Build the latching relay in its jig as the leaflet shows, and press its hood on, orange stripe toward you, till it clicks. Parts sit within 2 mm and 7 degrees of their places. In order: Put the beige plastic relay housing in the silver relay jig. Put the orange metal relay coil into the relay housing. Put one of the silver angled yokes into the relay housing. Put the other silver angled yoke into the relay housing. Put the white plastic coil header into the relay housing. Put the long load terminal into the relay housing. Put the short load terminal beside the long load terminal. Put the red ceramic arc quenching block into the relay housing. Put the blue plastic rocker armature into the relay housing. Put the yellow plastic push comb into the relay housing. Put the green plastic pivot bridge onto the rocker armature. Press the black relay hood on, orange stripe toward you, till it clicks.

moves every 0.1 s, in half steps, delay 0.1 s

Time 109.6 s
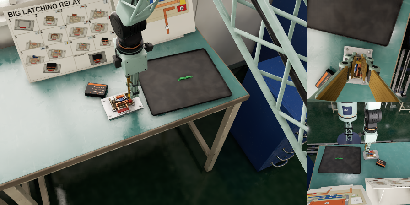C554 R485726430500600500539500408015e522544376

R500510500
R502510499
R500508500
R500508500
R500506500
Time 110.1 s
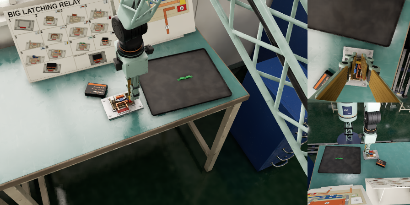C554 R485729430500600500539500408015e522545377

R500506500
R500506500
hold
hold
R500502500
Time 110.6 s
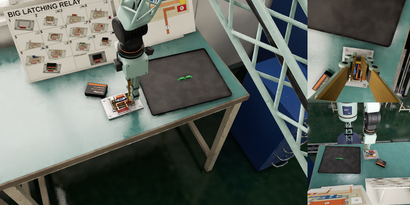C554 R485730430500600500539500408015e522546377

hold
hold
R498502501500500500510
R498502501500500500504
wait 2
R502498499
R502490499
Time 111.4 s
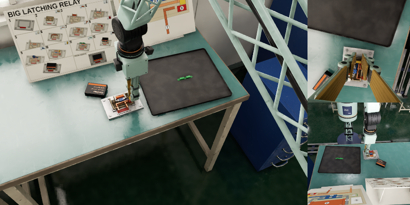C554 R485729430500600500539500408019e522546377

R507476503
R520462511
R543464523500502500500
R574480539499504498500
R597494554499504498504
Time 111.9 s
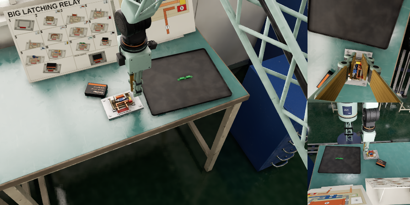C554 R491722434500600501538501408019e529540378

R610500559499506498500
R614500562500506500500
R615500563500506500500
R615500563502506499500
R615500563500506497500
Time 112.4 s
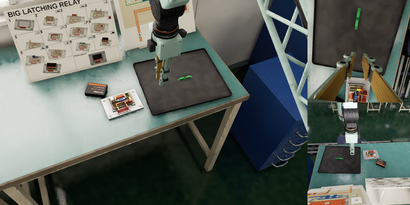C554 R520722450499600499534500406023e550541389

R607506559
R596512553500504497500
R571516538503504498500
R542512522
R519508509
